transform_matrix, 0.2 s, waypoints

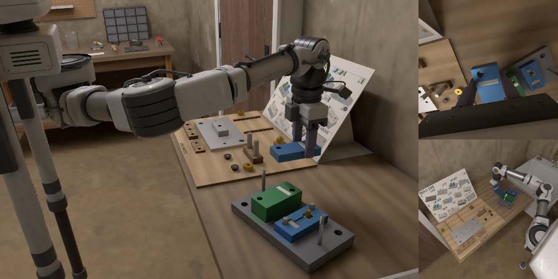R 743 -245 136, 0 0 -100, -9 -100 0, 50. Base. Camera 305 -868 519, 28 86 -43, 94 -33 -5
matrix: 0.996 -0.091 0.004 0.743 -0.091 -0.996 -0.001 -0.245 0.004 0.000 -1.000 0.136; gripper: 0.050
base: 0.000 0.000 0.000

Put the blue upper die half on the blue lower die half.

matrix: 0.999 0.039 0.004 0.719 0.039 -0.999 0.000 -0.295 0.004 0.000 -1.000 0.135; gripper: 0.040
